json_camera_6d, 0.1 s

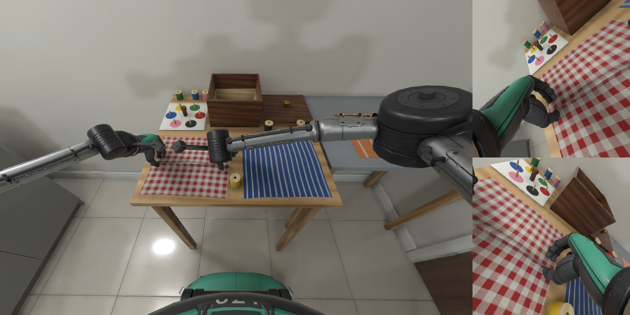R -48 16 607, 0 63 78, 5 -78 62, 22, tips 14 27 125, 24 63 125, 7 63 125, -10 40 66, -21 39 60. L -269 5 617, 0 62 78, -6 78 -62, 23, tips 15 -26 124, 24 -65 125, 7 -63 125, -10 -40 66, -22 -39 60. Base. Head 0 45. Camera 500, 0 -62 -78
{"right": {"position": [-0.048, 0.016, 0.607], "rotation": [-0.999, -0.041, 0.028, 0.049, -0.779, 0.625], "gripper": 0.022, "thumb": [0.014, 0.027, 0.125], "index": [0.024, 0.063, 0.125], "middle": [0.007, 0.063, 0.125], "ring": [-0.010, 0.040, 0.066], "little": [-0.021, 0.039, 0.060]}, "left": {"position": [-0.269, 0.005, 0.617], "rotation": [0.998, 0.046, -0.036, -0.059, 0.783, -0.619], "gripper": 0.023, "thumb": [0.015, -0.026, 0.124], "index": [0.024, -0.065, 0.125], "middle": [0.007, -0.063, 0.125], "ring": [-0.010, -0.040, 0.066], "little": [-0.022, -0.039, 0.060]}, "base": [0.000, 0.000, 0.000], "head": [-0.002, 0.785]}

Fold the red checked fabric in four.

{"right": {"position": [-0.047, 0.022, 0.611], "rotation": [-0.999, -0.037, 0.032, 0.049, -0.778, 0.627], "gripper": 0.012, "thumb": [0.015, 0.033, 0.125], "index": [0.024, 0.058, 0.125], "middle": [0.007, 0.059, 0.125], "ring": [-0.010, 0.040, 0.066], "little": [-0.021, 0.038, 0.060]}, "left": {"position": [-0.270, 0.012, 0.620], "rotation": [0.998, 0.046, -0.035, -0.058, 0.778, -0.626], "gripper": 0.016, "thumb": [0.015, -0.030, 0.124], "index": [0.024, -0.061, 0.125], "middle": [0.007, -0.059, 0.125], "ring": [-0.010, -0.040, 0.066], "little": [-0.021, -0.039, 0.060]}, "base": [0.000, 0.000, 0.000], "head": [-0.002, 0.784]}
